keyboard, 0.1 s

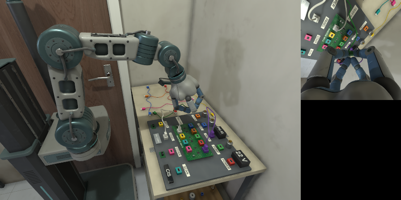R 156 388 507, 43 90 9, 90 -43 6, 10, tips 0 -19 156, 20 0 156, 0 10 153, -10 0 153. Base. Camera 562, -3 56 83, 100 5 0

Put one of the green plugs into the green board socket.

> a1 f2 s4 i4 e7 x10
